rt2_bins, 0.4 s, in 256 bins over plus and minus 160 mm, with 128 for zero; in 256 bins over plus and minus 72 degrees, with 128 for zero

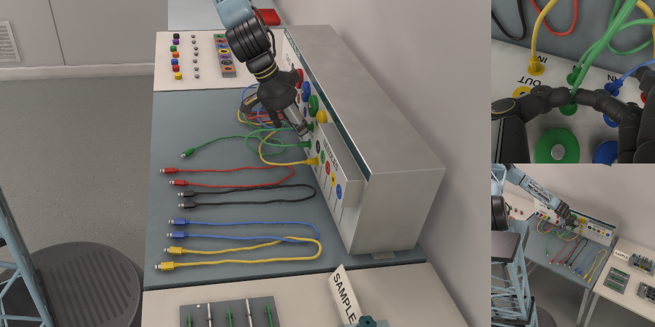R 676 -327 949, 41 -29 -86, 29 94 -17, 2, tips 0 -15 157, 30 94 176, 0 10 160, -30 95 176. Camera 35 -1026 1566, 44 65 -62, 84 -54 3

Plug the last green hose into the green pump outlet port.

0 128 128 128 128 128 128 255 128 128 128 128 128 128 128 128 128 128 128 128
